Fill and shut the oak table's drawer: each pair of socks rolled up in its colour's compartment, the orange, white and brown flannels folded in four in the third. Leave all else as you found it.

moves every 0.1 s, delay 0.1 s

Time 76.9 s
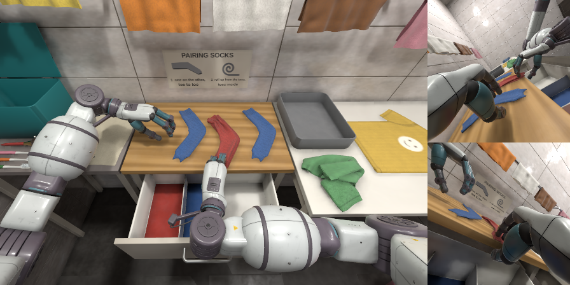C547 R502641345512574566515433573036t521530654i530586655m506587655e607623282 L453627376550586500414550500036t521470654i530414655m506414655e384621275 E500548

R500501495i500499500m500497499
R500501495500499500500
R500502495500499500500
R500501495m500497499
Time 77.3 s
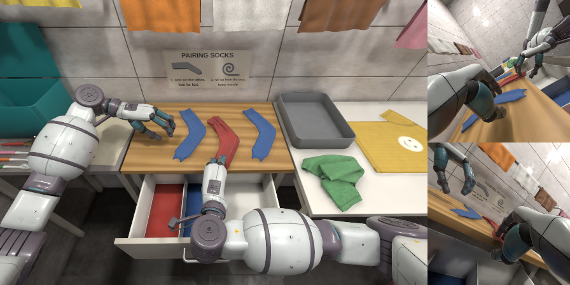C547 R501641343512574566513433573036t521530654i530586655m506587655e607623281 L453627376550586500414550500036t521470654i530414655m506414655e384621275 E500548

hold
R500501499m500496499
hold
Ri500498500
Rm500496499
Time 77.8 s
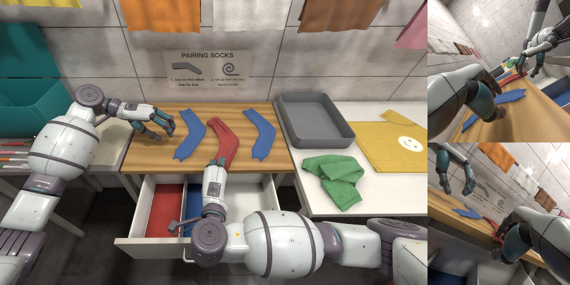C547 R501641342512574566513433573036t521530654i530586655m506586655e607623281 L453627376550586500414550500036t521470654i530414655m506414655e384621275 E500548

R500501500500499500500t500503499i500497499m500498499
R501500501t500507500i500494500m500499500
R501498502501500500500t500506500i500494500
R501497503502500500500t500504500
R501497504502500500500t500505500i500493500e500505494
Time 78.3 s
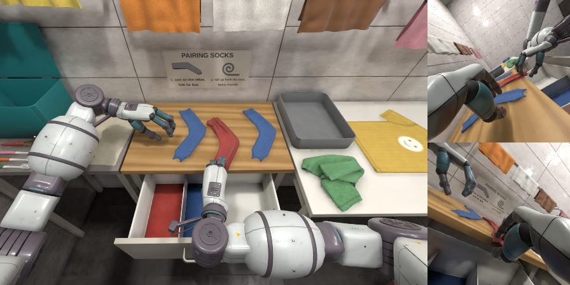C547 R501641342511573567512432572027t522536654i530581655m506585655e608623281 L453627376550586500414550500036t521470654i530414655m506414655e384621275 E500548

R501497504502500499500t500505500i500493500m500501500e500508490
R501497503503500499500i500493500e500507490
R501497503t500505500i500492499
R501498503502500500500t500505500i500493499
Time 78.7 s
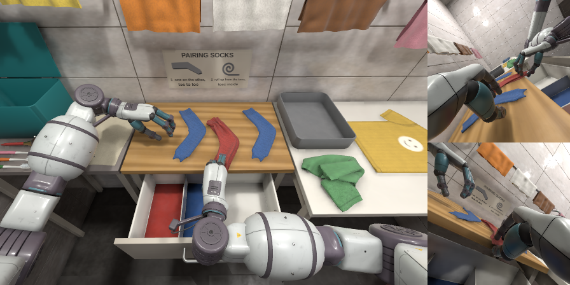C547 R502639344512571570512429570017t522542654i530572655m506586655e608625278 L453626376550586500414550500036t521470654i530414655m506414655e384621275 E500548

Rt500505500i500493500
R500499500501500500500t500505500i500494500
Rt500505500i500494500
Rt500505500i500492499
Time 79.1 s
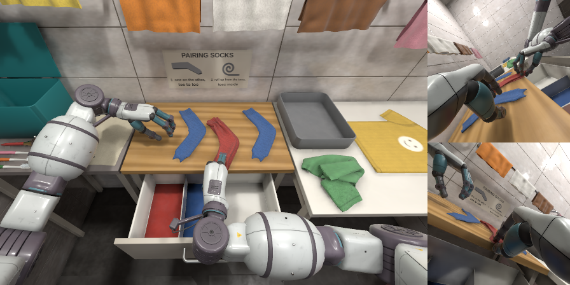C547 R502638344512570571512428569010t522546654i530568656m506586655e608625278 L453627376550586500414550500036t521470654i530414655m506414655e384621275 E500548

Rt500506499
Rt500507499i500496499
Rt500507498i500493498m500499500
Rt500510497i499491497m500498499
hold
Ri499491497
Rm500499500
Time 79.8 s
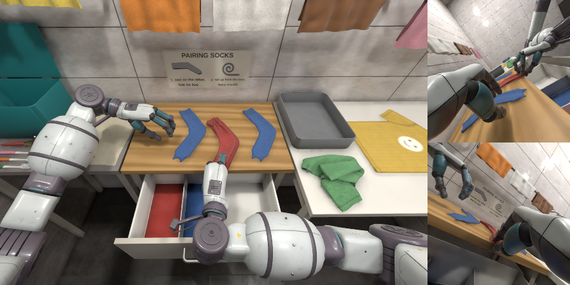C547 R502638344512570571512428569007t521548654i530567656m506584654e608625278 L453627376550586500414550500036t521470654i530414655m506414655e384621275 E500548

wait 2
Rt501505498i500495498m500498500
Rt501498499i500505500m500494501
Rt500494499i500508499m500492501
Rt500493500i500511500
Ri500506499
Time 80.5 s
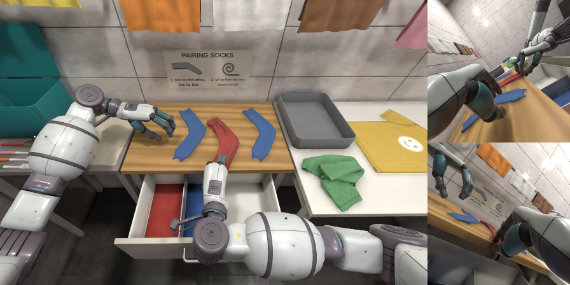C547 R502639344512570571512428569010t521544653i530572655m506577655e608625278 L453627376550586500414550500036t521470654i530414655m506414655e384621275 E500548

Ri500502499
Ri500498499
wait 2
R500498499
R500496498
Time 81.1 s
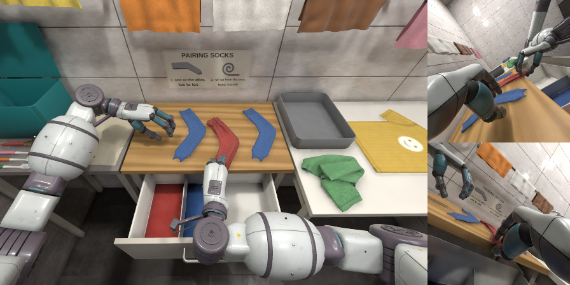C547 R502639344512570571512428569014t521541653i530575655m506575655e608625278 L453627376550586500414550500036t521470654i530414655m506414655e384621275 E500548

R500496499
hold
hold
hold
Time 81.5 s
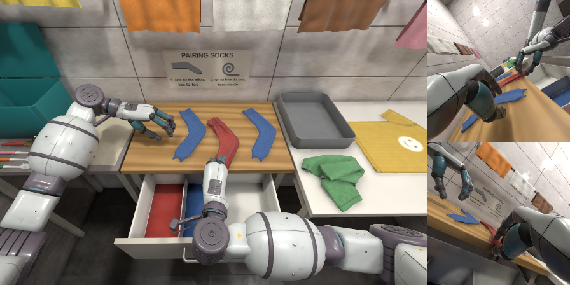C547 R502637344512570571512428569014t521541653i530575654m506575655e608625278 L453627376550586500414550500036t521470654i530414655m506414655e384621275 E500548

Rt500504500i500497500m500496500
Rt500506500i500495500m500494500
Rm500494500
Rt500506500i500495500m500494500
Rt500505500i500495500m500494500
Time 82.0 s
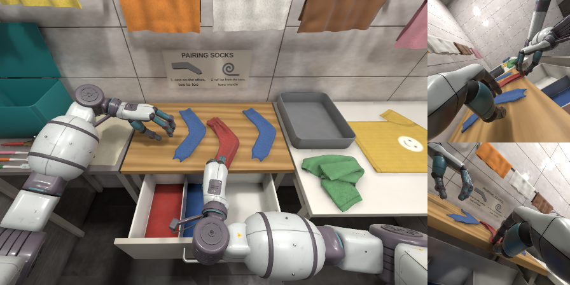C547 R502637344512570571512428569000t521548654i530569655m506568655e608625278 L453627376550586500414550500036t521470654i530414655m506414655e384621275 E500548

Rt500505500i500495500m500494500
Rt500506500i500494500m500494500
Rt500508499i500493499m500495499
Rt500506498i500496498m500497498
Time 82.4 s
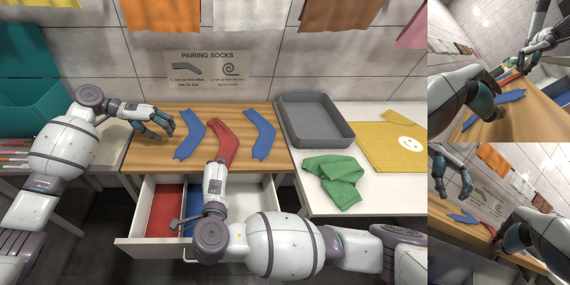C547 R502637344512570571512428569000t521548655i530566656m505564656e608625278 L453627376550586500414550500036t521470654i530414655m506414655e384621275 E500548

Rt501511496i499493497m501494497
Rt501511497
Ri499493498
hold
hold
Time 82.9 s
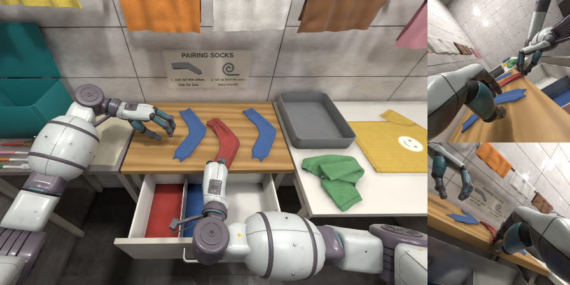C547 R502637344512570571512428569000t521549655i530566656m506564656e608625278 L453627376550586500414550500036t521470654i530414655m506414655e384621275 E500548

hold
R500499501497500500500
R501498502494500501500
R501496503491500502500
R501496504489501502500
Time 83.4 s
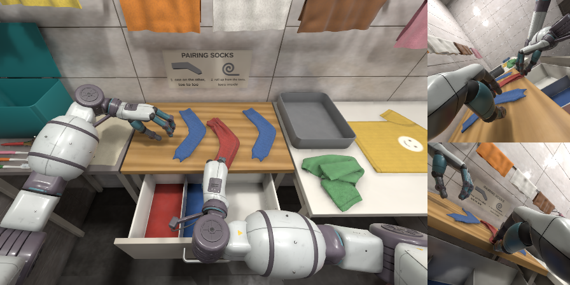C547 R502637344511574567512433573000t521549655i530566656m506564656e608625278 L453627376550586500414550500036t521470654i530414655m506414655e384621275 E500548

R500495504487501502500e496497508
R500495504487500503500e497496509
R500495504487500503500e497497508
R500495503486501502500e495499507
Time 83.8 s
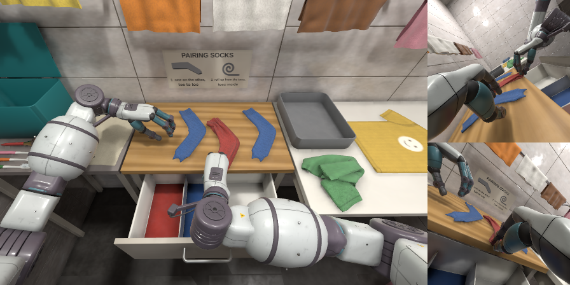C547 R502635345509585552515447584000t521548655i530566656m506564656e607623281 L453626376550586500414550500036t521470654i530414655m506414655e384621275 E500548

R500495504487501502500e494497507
R500495505487500503500
R501497505487500503500
R502497505487500502500
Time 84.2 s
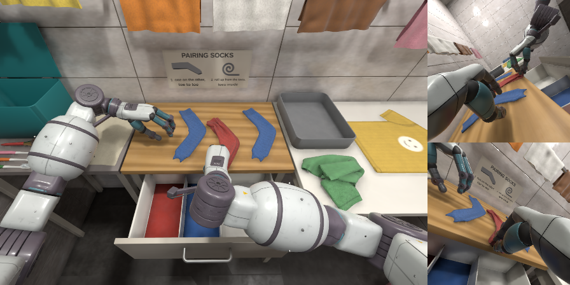C547 R502634347505595532517467593000t521548655i530566656m506564656e604623284 L453627376550586500414550500036t521470654i530414655m506414655e384621275 E500548

R501497506487501502500
R501496506487501503500
R501497505487501503500
R501497505487500503500e494497509
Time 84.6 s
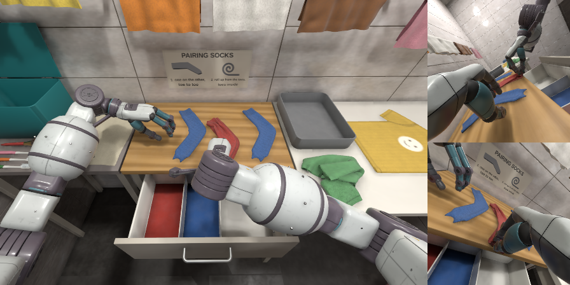C547 R502633348502599513519486597000t521548655i530566656m506564656e601623286 L453627376550586500414550500036t521470654i530414655m506414655e384621275 E500548

R501498506487500502500e494496510
R501497506487500502500
R501498506487501503500
R501498505487501503500
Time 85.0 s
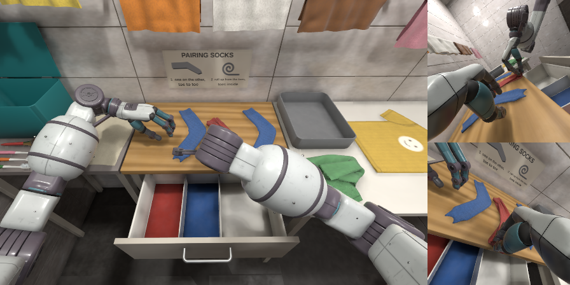C547 R502632349499600497520503598000t521548655i530566656m506564656e598622289 L453626376550586500414550500036t521470654i530414655m506414655e384621275 E500548

R501499505490500502500
R501498504493500501500
R500499501496500501500
hold
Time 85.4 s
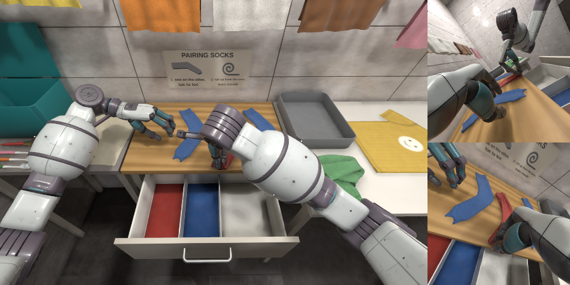C547 R502631350496598483520518596000t521548655i530566656m506564656e596621291 L453626376550586500414550500036t521470654i530414655m506414655e384621275 E500548

Rm500495498
hold
R500500501
R500500502497500500500e502494505
R501501503494500501500e504490509
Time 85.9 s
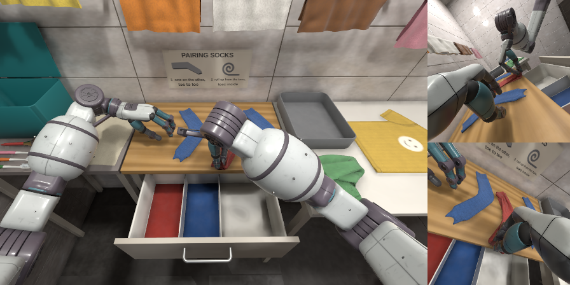C547 R502632350496598481520519596000t521548655i530566656m505564656e596621292 L453626376550586500414550500036t521470654i530414655m506414655e384621275 E500548

R502500505491500502500e506486512
R501501506489500503500e506484514
R501499507488500503500e506480516
R501501506487500503500e506480515
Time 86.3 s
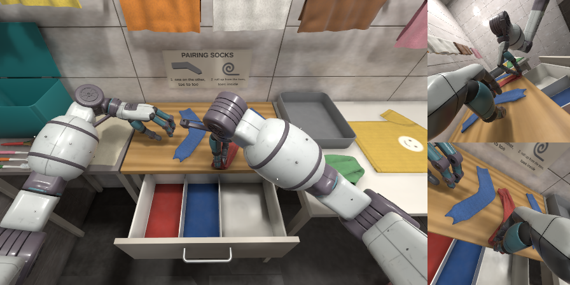C547 R503632352493594467519534592000t521548655i530566656m505564656e598614297 L453626376550586500414550500036t521470654i530414655m506414655e384621275 E500548

R501500506487500503500e506480514
R501501506487500503500e505481514
R502500507488500503500e505481513
R502501507488500503500e505481513
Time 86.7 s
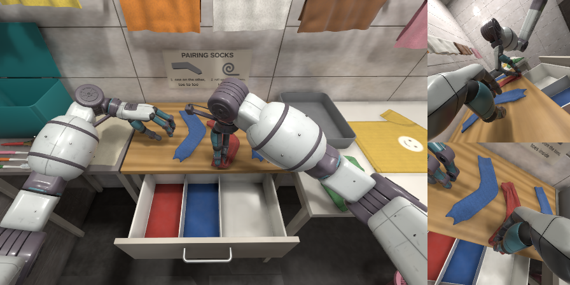C547 R503632353490587452518549585000t521548655i530566656m505563656e600606303 L453626376550586500414550500036t521470654i530414655m506414655e384621275 E500548

R501501506487500503500e504480513
R501501506487500503500e503481512
R501501506488500503500e502481511
R501501506488500503500e501482511
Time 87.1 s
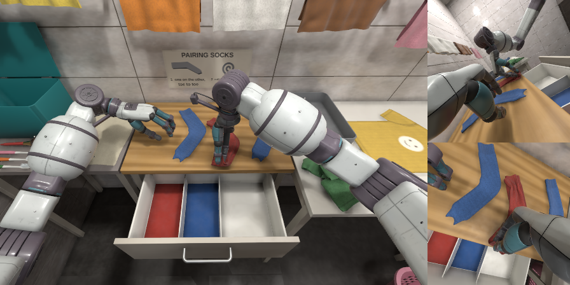C547 R503631355487576437515565575000t521548655i530566656m505563656e601598308 L453626376550586500414550500036t521470654i530414655m506414655e384621275 E500548

R501501505490501502500e501485509
R501501504493501502500e500489506
R501500502496500501500
hold
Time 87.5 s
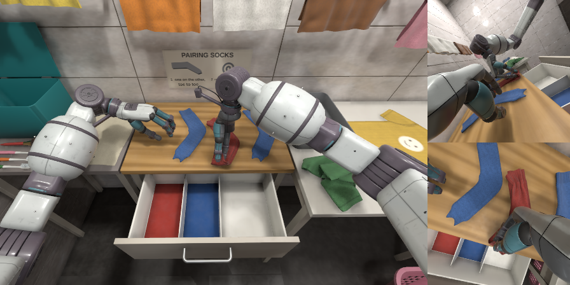C547 R504632357484566427513575565000t521548655i530566656m505563656e601593311 L453627376550586500414550500036t521470654i530414655m506414655e384621275 E500548

hold
hold
R500501500504500499500e506496500
R501502501508500498500t501507498i500497499m500499499e510491500
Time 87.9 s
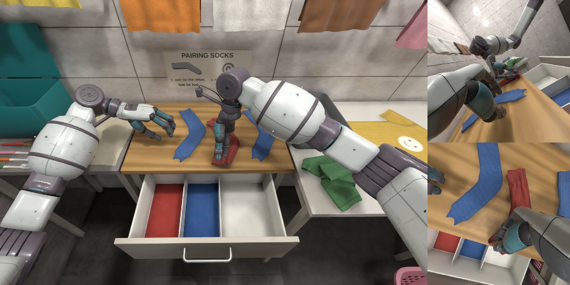C547 R504632357485569429514572568000t521548655i530566656m505563656e602592311 L453627376550586500414550500036t521470654i530414655m506414655e384621275 E500548

R501501502510500498500t501499498i500504499m500507498e512488501
R500499502510500499500t500493498i500512500m500512499e510487501
R500500502509500498500t500492498i500510499m501511499
R501499503509500498500
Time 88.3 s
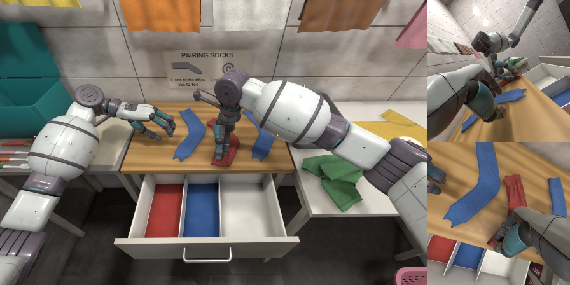C547 R504633358487578438516563576010t521544653i530574655m506573654e606588312 L453626376550586500414550500036t521470654i530414655m506414655e384621275 E500548

R500500502510500498500t500497500i500501499m500503500
R500499502512500498500t500498500i500501500m500504500
R501499502513500498500i500502501m500504501
R501500502512500498500t500498501i500503501m500504501
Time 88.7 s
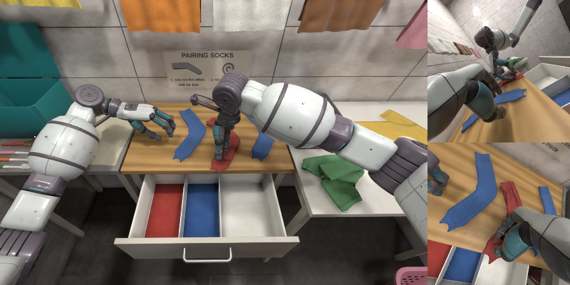C547 R505633360490588454517547586017t521540653i530577655m506578654e609587311 L453627376550586500414550500036t521470654i530414655m506414655e384621275 E500548

R501500501512500497500i500502500m500502500
R500500501512500497500t500497500i500502500m500502500
R500499501512500498500i500502500e506497499
R500500501512500498500
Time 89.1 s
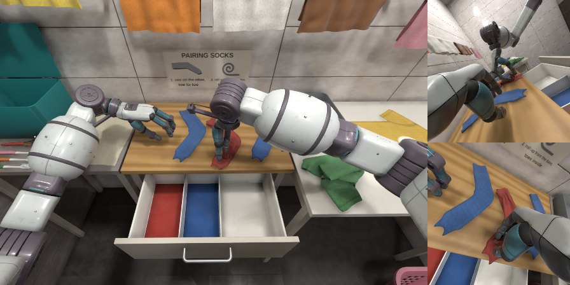C547 R505632361493595470519531593022t521537653i530579655m506580654e611586310 L453626376550586500414550500036t521470654i530414655m506414655e384621275 E500548

R500501501513500497500
R500502501514500497500t501499500i500502500m500501500
R500503500514500497500
R500504500514500497500t500498500m500501500
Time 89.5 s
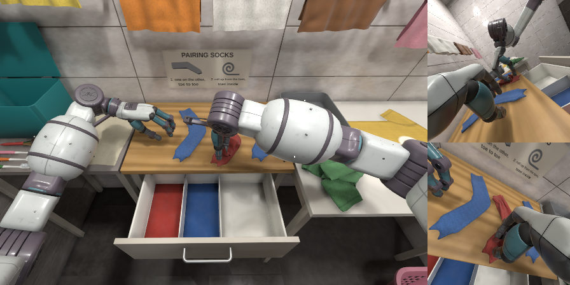C547 R505633362497599487520513597024t521536653i530580655m506580654e612587308 L453626376550586500414550500036t521470654i530414655m506414655e384621275 E500548

R500504500514501497500e501502497
R500504500513500497500e501501498
R500502500508500498500
hold
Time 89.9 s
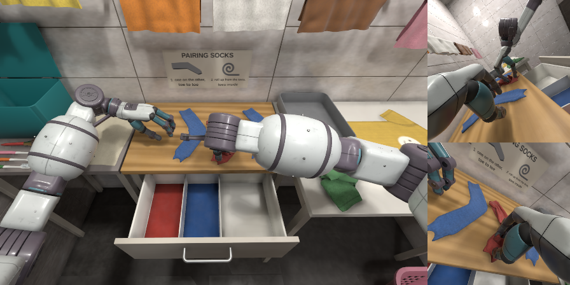C547 R505635363501600505520495598026t521534653i530581655m506581654e613588308 L453627376550586500414550500036t521470654i530414655m506414655e384621275 E500548

Rm500501500
R500501500500500500500i500501500
hold
Rm500501501
hold
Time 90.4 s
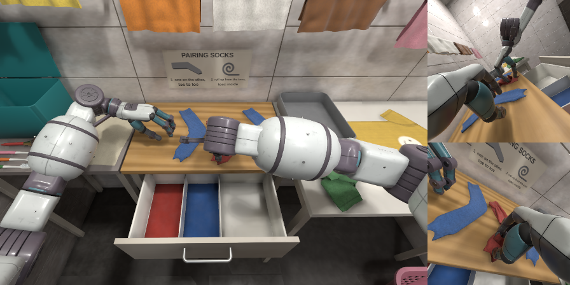C547 R505635363501600505520495598026t521535653i530581655m506581655e613588308 L453626376550586500414550500036t521470654i530414655m506414655e384621275 E500548

Ri499501500
R500501501498500501500m500501500
R500502501495500501500
R500503501494500501500i500501500
R500503501494500501500
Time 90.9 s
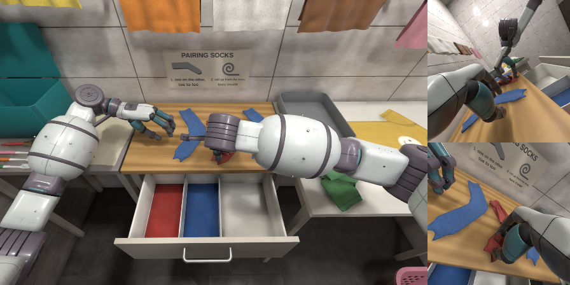C547 R505635363500600500520500598027t521535653i529582654m506581654e613588308 L453626376550586500414550500036t521470654i530414655m506414655e384621275 E500548

R500504500
Rm499502501
hold
Ri501501501
hold
R500503498
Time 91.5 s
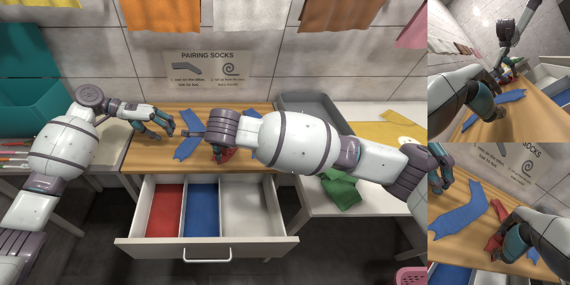C547 R505635363499600497520503598027t521535653i530582655m505582654e612588308 L453626376550586500414550500036t521470654i530414655m506414655e384621275 E500548

R500502497m500502501
R499502494
R498502493499499500500
R498502492i500499500m501500501
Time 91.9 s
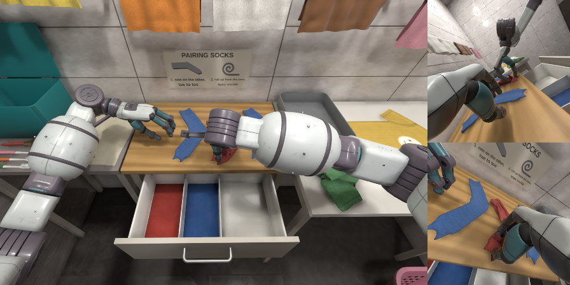C547 R505635362499600497520503598028t521534653i530583655m505583655e612588308 L453626376550586500414550500036t521470654i530414655m506414655e384621275 E500548

R498501491
R498501491m501499500
R498502492i500499499
R498501492
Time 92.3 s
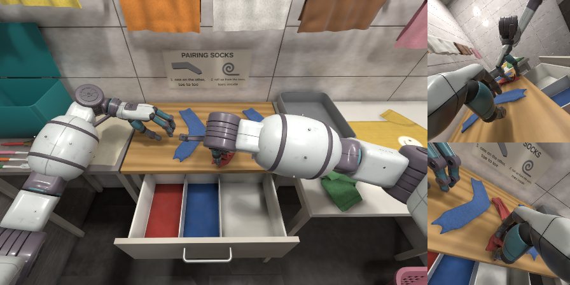C547 R504635358499600497520503598028t521534653i530582655m506583655e612589307 L453626376550586500414550500036t521470654i530414655m506414655e384621275 E500548

R498501492499499500500i499499499
R498501492m499499500
R499501492
R499501492500499501500m499499499
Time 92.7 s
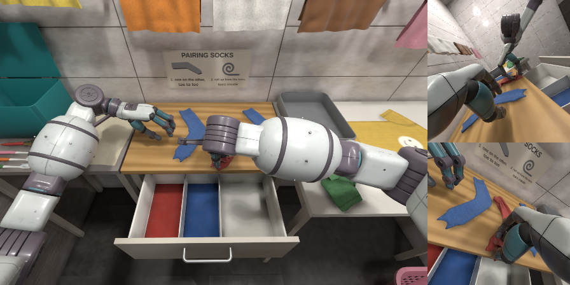C547 R504635355499600496519504598027t521534653i529581654m506582655e612590307 L453626376550586500414550500036t521470654i530414655m506414655e384621275 E500548

R498501493
R498501493i500501500
R498501493i500501501m501500500
R498501492
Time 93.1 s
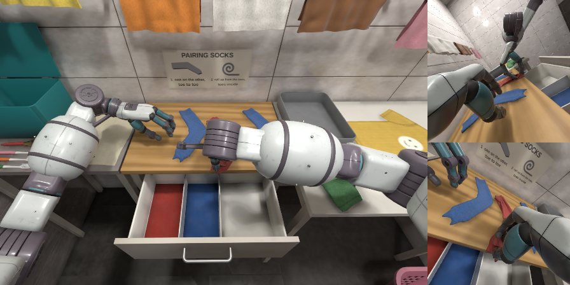C547 R503635352498600496518504598027t521534653i529582654m505581654e613591306 L453626376550586500414550500036t521470654i530414655m506414655e384621275 E500548

R498501492
R498501492500499499500i501499500
R499501493
R499501494
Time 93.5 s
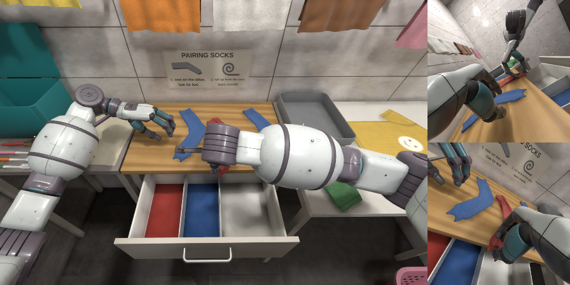C547 R502635348499600497517503598027t521534653i530582655m506582654e612592306 L453626376550586500414550500036t521470654i530414655m506414655e384621275 E500548

R499501496m500500501
R499501498
hold
Rm499500500
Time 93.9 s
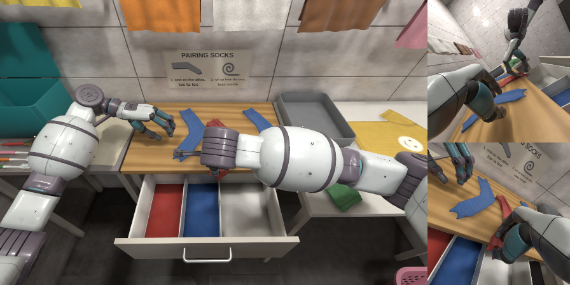C547 R502635347499600497517503598026t521534653i530581654m505581655e612592306 L453626376550586500414550500036t521470654i530414655m506414655e384621275 E500548

hold
hold
Ri500499499
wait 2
R500501500i499499500
hold
R500501499t500498500i499502500m501503499
R499502498501500500500m501504499
R499502497502500500500t500497501i500504501m501505500
R499502497502500500500t500497500i500505501m500505500
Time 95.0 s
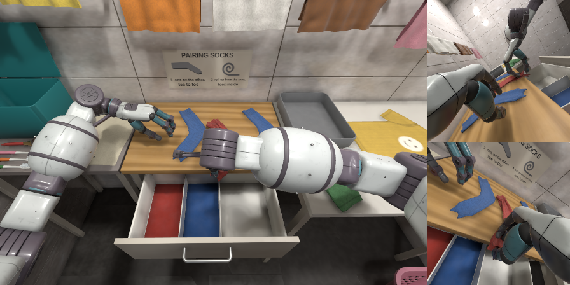C547 R502635347499600498517502599031t521532653i529583654m506585654e612593305 L453626376550586500414550500036t521470654i530414655m506414655e384621275 E500548

R499502497502500500500t500497500i501506501m500505501
R499503497503500499500t501497500i501507501m500505501
R499503497503500499500i501505500
R500503497502500499500t500496500i501506500m500505500
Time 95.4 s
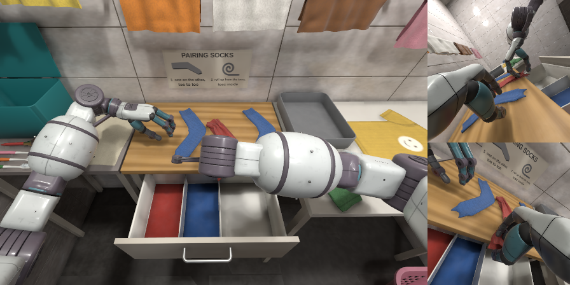C547 R501636346500600503517497598040t521529653i530589655m506590654e612593305 L453626376550586500414550500036t521470654i530414655m506414655e384621275 E500548

R500503497502500500500t500497500m500503500
R500503497502500500500t500495500i500506500m499505500
R500503497504500499500t500497500i500505500
R500505497508500498500
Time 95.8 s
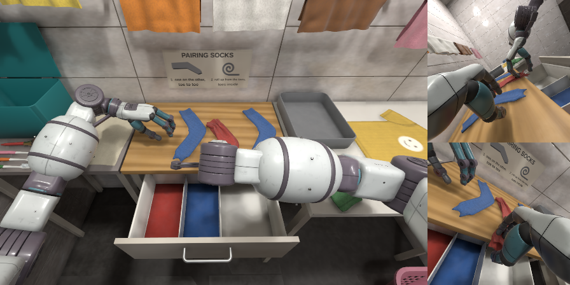C547 R501636344501600507517493598049t521525653i530594655m506594654e611594305 L453626376550586500414550500036t521470654i530414655m506414655e384621275 E500548

R499506498512500498500e498503500
R500506498513500497500e497503500
R500506498514500497500i499500500m500500501e497504499
R500506498514500498500i499499500e496506498
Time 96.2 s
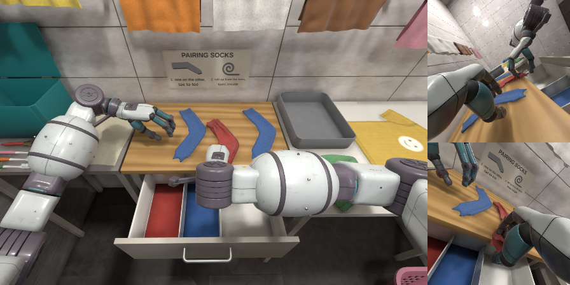C547 R501638344504597525516474595051t521524653i530596655m505595654e610596304 L453626376550586500414550500036t521470654i530414655m506414655e384621275 E500548

R500507498514500498500i499498500m501499501e496506498
R500507498513500497500i500498500m501499500
R500507499513500497500i500498500m501498500
R500507499514500498500i501498500
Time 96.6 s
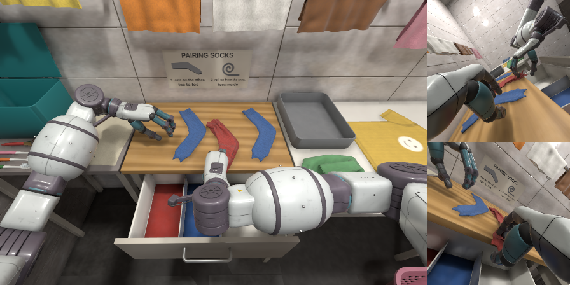C547 R501640344508590544515455588049t521524653i529594655m506594655e608599304 L453627376550586500414550500036t521470654i530414655m506414655e384621275 E500548

R500507499514500498500e494506500
R500507500514500498500i500498500m500499500e494508499
R500506500514500498500i500498500m499498500e495515492
R500507500514500497500e497521485
